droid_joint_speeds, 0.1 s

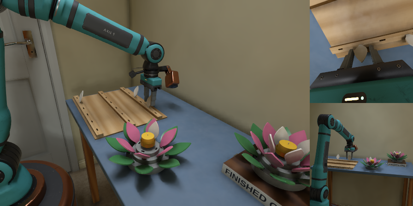R joints 15 7 108 0 67 -9, 669 -160 47, -4 0 -100, 9 100 0, 46. Camera 204 -792 406, 56 71 -42, 79 -61 2

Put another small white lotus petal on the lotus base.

[0.00, 0.01, 0.00, 0.00, 0.00, 0.00, 0.74]
